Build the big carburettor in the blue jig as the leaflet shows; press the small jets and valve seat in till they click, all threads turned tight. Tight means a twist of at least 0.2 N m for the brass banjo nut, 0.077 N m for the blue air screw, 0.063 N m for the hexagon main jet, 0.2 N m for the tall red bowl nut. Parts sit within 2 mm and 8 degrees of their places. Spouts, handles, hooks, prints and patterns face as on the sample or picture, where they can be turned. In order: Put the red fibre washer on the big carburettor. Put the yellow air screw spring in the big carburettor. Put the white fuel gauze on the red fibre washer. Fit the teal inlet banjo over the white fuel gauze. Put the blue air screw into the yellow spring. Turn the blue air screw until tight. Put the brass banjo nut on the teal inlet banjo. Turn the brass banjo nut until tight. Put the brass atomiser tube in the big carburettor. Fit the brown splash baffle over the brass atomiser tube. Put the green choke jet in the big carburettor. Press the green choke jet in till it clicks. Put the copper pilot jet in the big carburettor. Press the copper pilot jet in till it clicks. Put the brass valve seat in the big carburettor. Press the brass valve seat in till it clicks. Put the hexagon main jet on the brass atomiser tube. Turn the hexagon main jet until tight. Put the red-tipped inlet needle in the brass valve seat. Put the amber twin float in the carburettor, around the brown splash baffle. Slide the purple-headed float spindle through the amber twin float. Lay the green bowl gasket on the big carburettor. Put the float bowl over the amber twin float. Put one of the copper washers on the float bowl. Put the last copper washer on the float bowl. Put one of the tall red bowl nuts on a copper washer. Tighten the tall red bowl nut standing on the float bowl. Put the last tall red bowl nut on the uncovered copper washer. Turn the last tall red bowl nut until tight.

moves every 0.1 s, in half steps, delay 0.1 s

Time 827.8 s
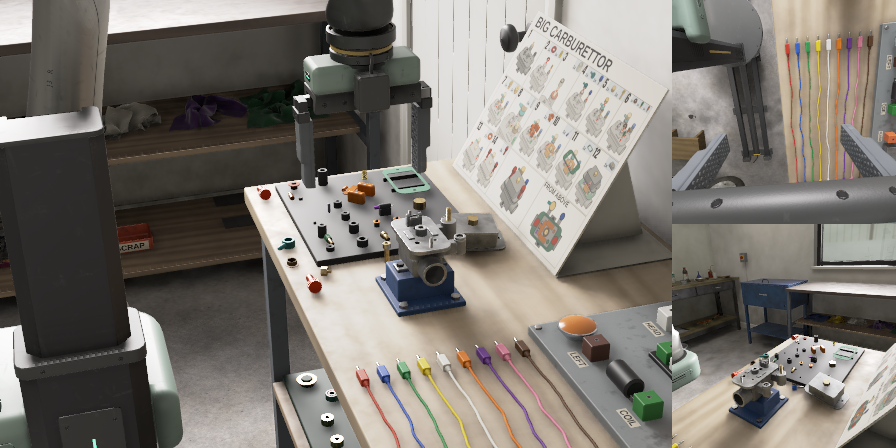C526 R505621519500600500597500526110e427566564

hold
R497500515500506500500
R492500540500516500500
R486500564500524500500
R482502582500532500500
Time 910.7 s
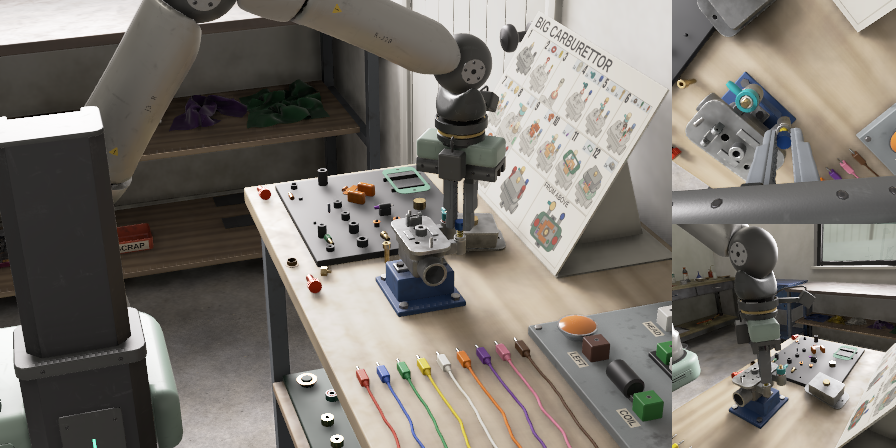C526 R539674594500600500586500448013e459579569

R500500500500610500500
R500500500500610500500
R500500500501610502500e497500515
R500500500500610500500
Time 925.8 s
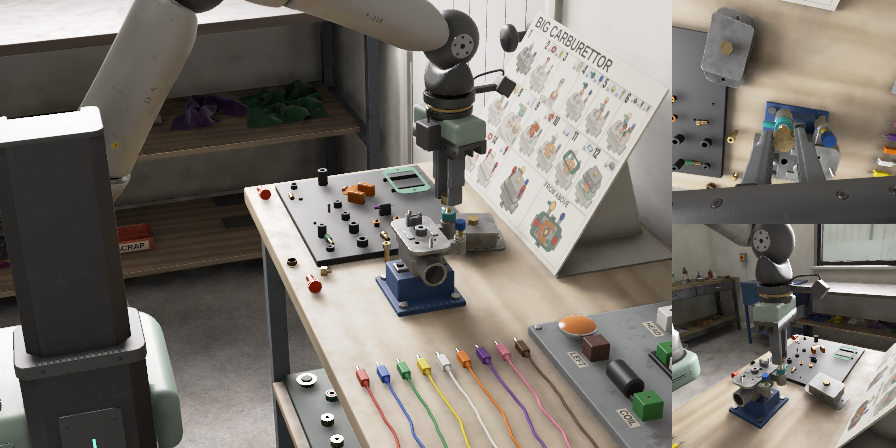C526 R535669607500600500550500413019e457578576

R500510500
R500510500500498500500
R500506500
R500504500
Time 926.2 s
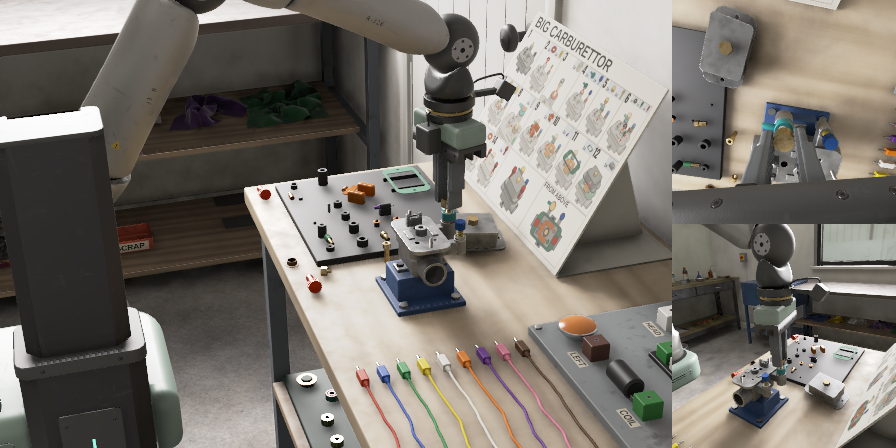C526 R536671607500600500550500414019e457578576

R500504500
R500504500
hold
R500502500
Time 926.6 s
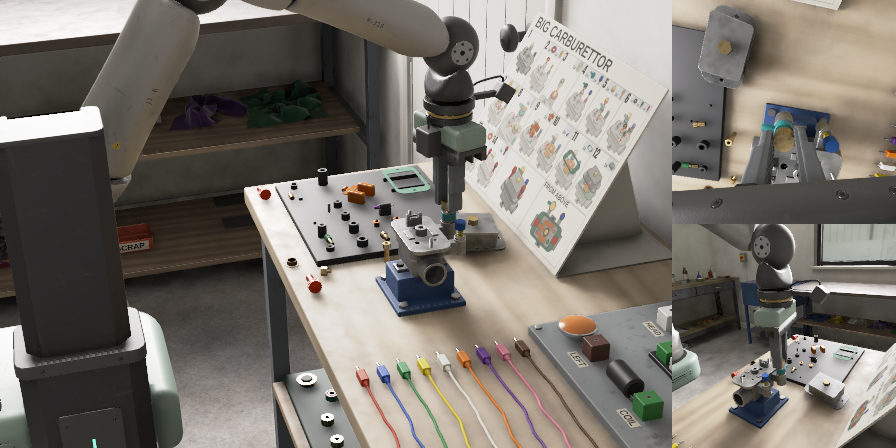C526 R536672607500600500551500414019e458578576

R500500500500500500506
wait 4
R500500500500500500492
hold
R500500500500502500500
R500500500500512500500e503502496
R500502500500546500500
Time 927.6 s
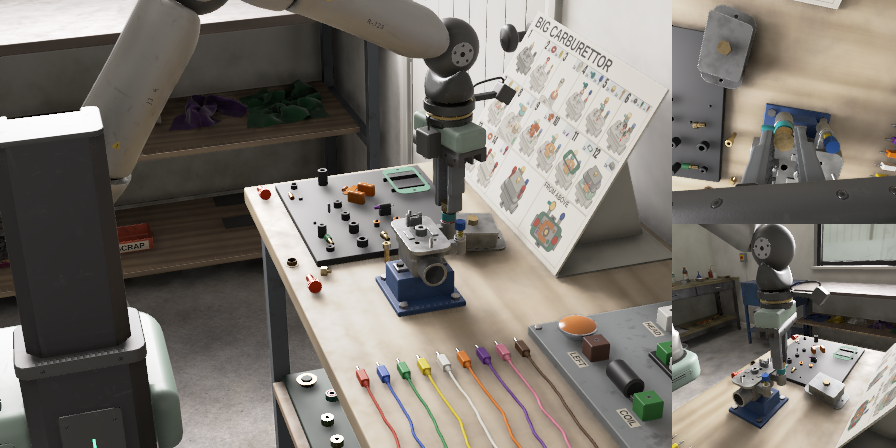C526 R536672607500600500549500413019e458578576

R500502500500582500500
R500500500498598501500
R500500500500602500500
R500500500500602500500
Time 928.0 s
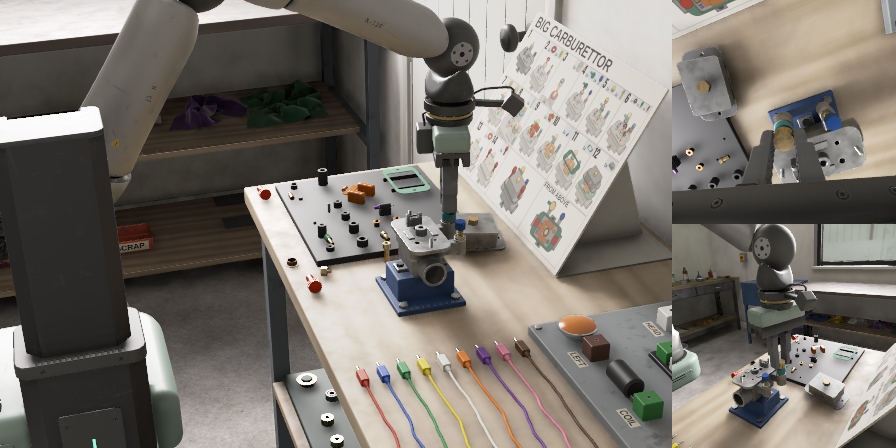C526 R536672607500600500490500400019e457578579

R500500500500600500500e498500513
R500500500500600500500
R500500500500600500500
R499500498500600500500
